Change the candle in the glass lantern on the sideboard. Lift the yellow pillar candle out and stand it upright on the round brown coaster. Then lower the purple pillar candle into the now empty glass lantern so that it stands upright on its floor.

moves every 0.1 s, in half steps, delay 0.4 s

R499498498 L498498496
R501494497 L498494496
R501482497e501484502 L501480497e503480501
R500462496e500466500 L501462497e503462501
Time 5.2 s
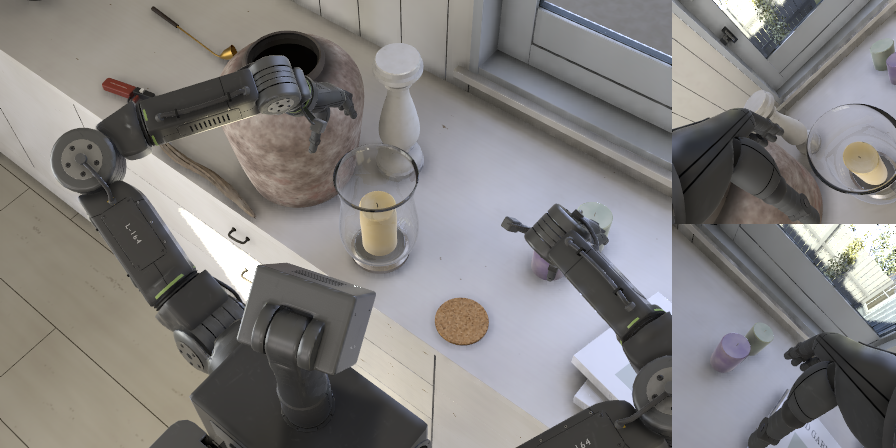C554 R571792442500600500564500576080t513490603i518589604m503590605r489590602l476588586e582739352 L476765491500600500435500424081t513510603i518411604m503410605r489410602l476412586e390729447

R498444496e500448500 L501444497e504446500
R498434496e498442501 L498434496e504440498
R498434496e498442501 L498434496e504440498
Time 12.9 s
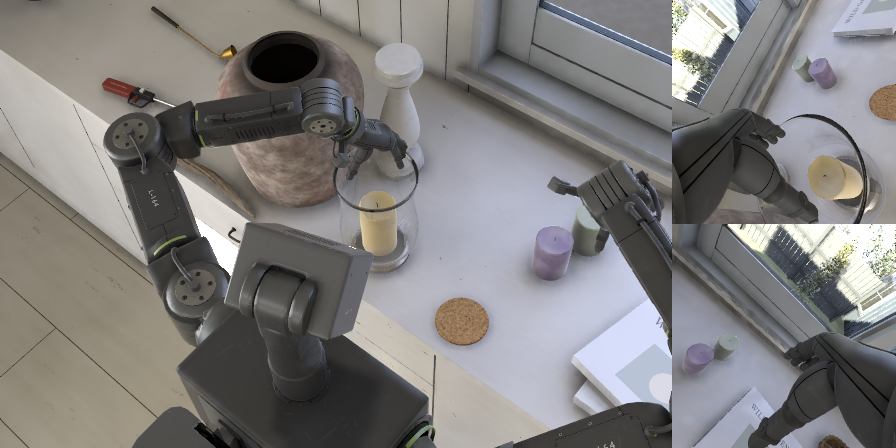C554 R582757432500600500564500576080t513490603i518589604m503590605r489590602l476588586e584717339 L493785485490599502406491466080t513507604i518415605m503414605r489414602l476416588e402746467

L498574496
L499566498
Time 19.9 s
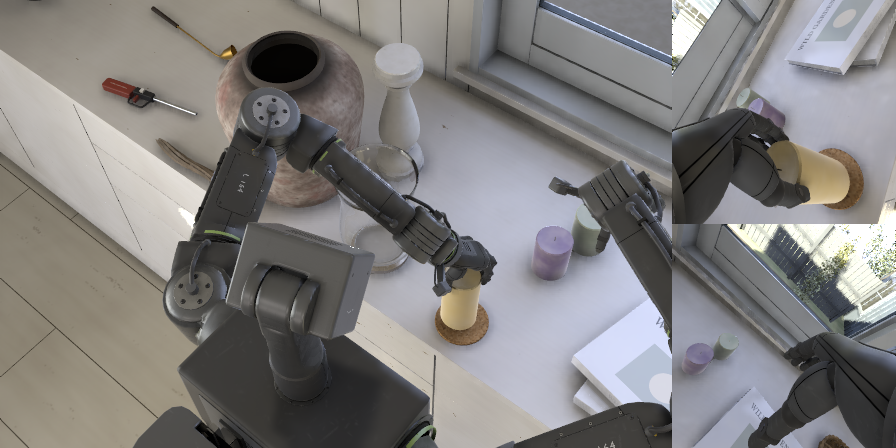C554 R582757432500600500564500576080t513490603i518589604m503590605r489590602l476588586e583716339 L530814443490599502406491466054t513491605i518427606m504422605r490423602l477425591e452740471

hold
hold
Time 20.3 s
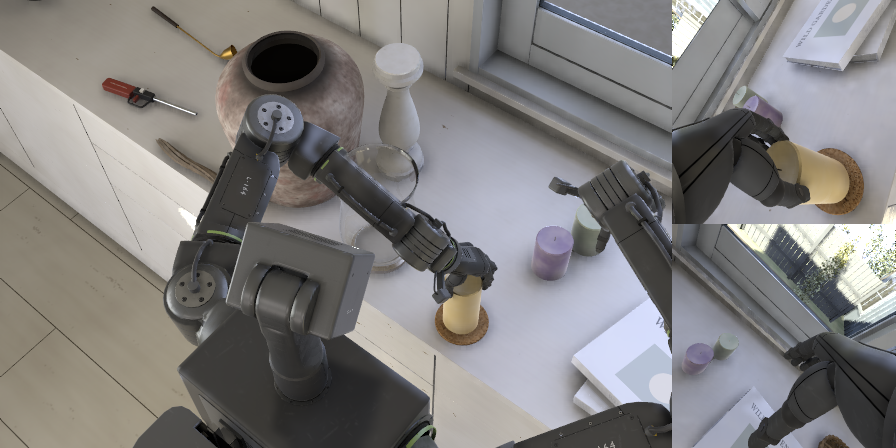C554 R582757432500600500564500576080t513490603i518589604m503590605r489590602l476588586e583716339 L531819443492600503406493466054t513491605i518427606m504422605r490424602l477425591e453744472

hold
hold
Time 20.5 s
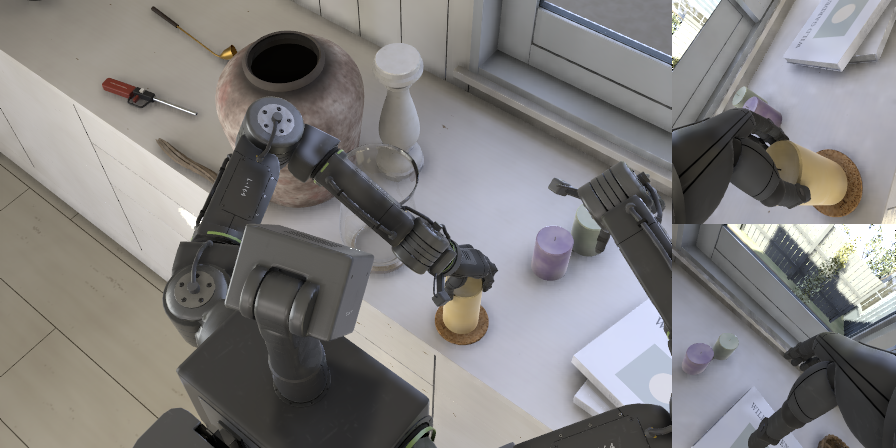C554 R582757431500600500565500576080t513490603i518589604m503590605r489590602l476588586e583716339 L531819443493600503406494466054t513492605i518427606m504423605r490424602l477425591e453745472

L496510502t500479497i499507500m501506500r501506500
Lt500493500i500502500m500502500r500502500
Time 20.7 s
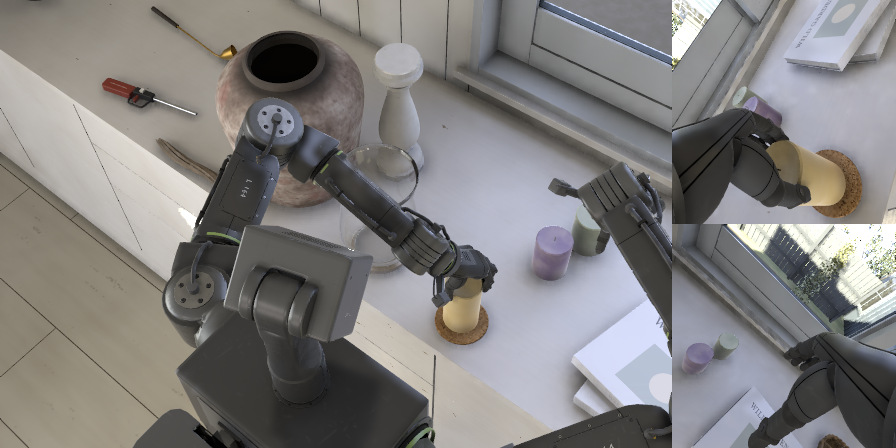C554 R582757431500600500565500576080t513490603i518589604m503590605r489590602l476588586e583716339 L531820443493600503406495466054t513492605i518427606m504423605r491424602l477425591e453745471

Lt500501500i500499500m500499500r500499500
Lt500501500i500499500m500499500
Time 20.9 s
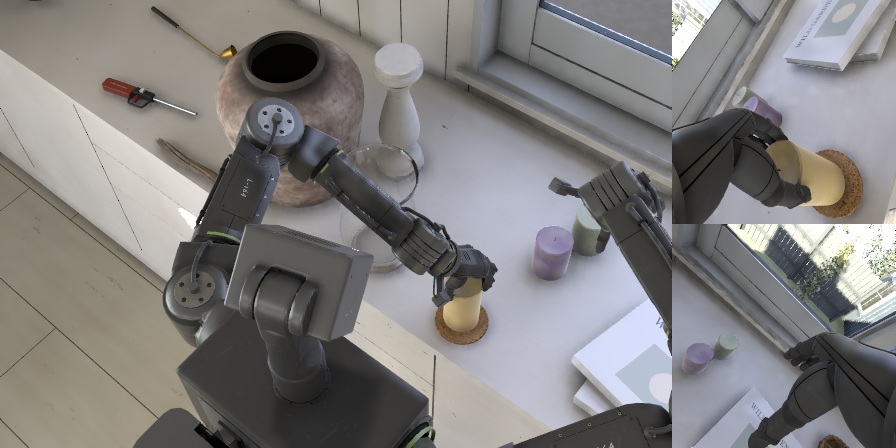C554 R582757432500600500564500576080t513490603i518589604m503590605r489590602l476588586e583716339 L531820443493600503406495466054t514492605i517427606m503423605r490424602l477425591e453746472

L497504499t499501500i500498500m500498500r500498500l500499500
Lt499501500i500498500m500498500r500497500
Lt499505500i500494500m500495500r500494500l500495498
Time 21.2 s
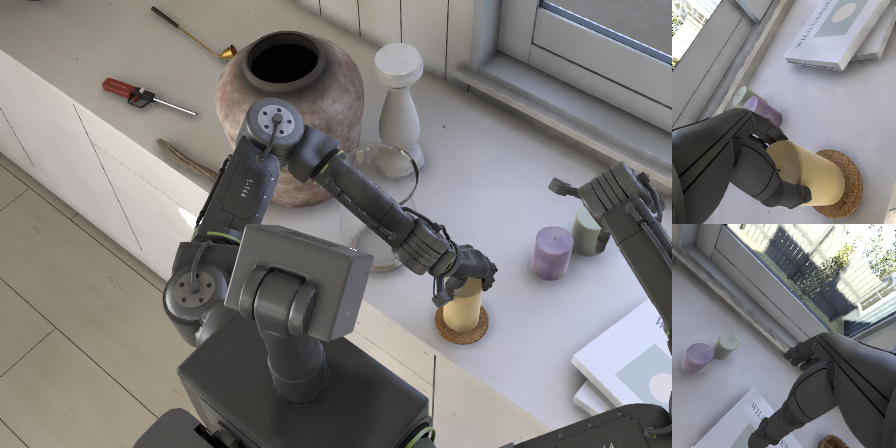C554 R582757431500600500564500576080t513490603i518589604m503590605r489590602l476588586e583716339 L531820443493600503406495466056t514493605i517427606m503423605r490424602l477425591e453746472

Lt499514499i500492500m500490500r500492500l500491496
Lt499512499i500493500r500492500l500491496
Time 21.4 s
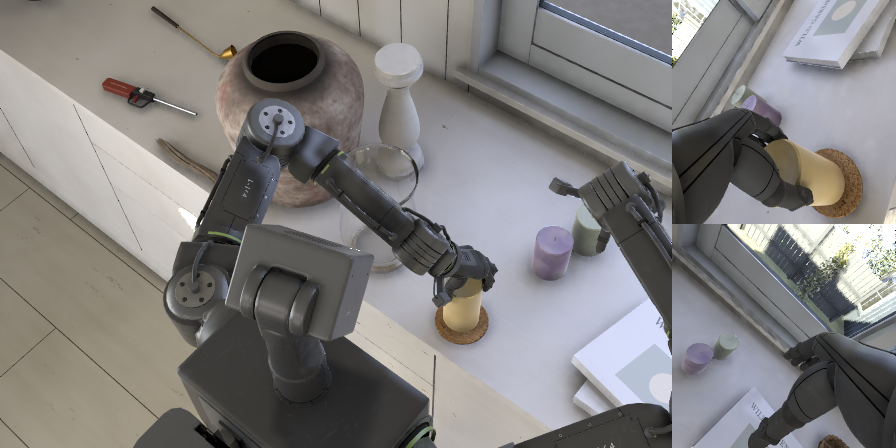C554 R583758432500600500564500576080t513490603i518589604m503590605r489590602l476588586e583716339 L531821444493600503406494466059t515495605i517425606m503421605r490423602l477425591e453746472

Lt499506499i500495499m500496500r500496500
L497496499m501501500
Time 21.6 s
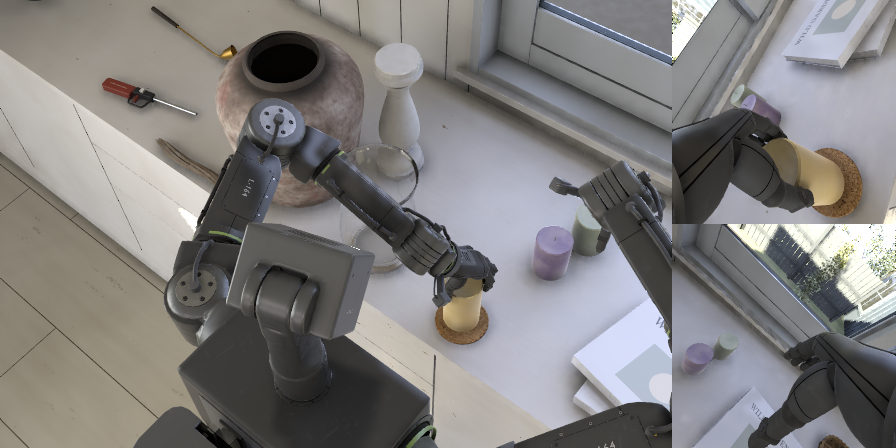C554 R582757432500600500564500576080t513490603i518589604m503590605r489590602l476588586e583716339 L531821444492600503406494466062t514496605i517424606m503420605r490422602l477424591e453746472

L497476499m501502500
L500452500e496464500
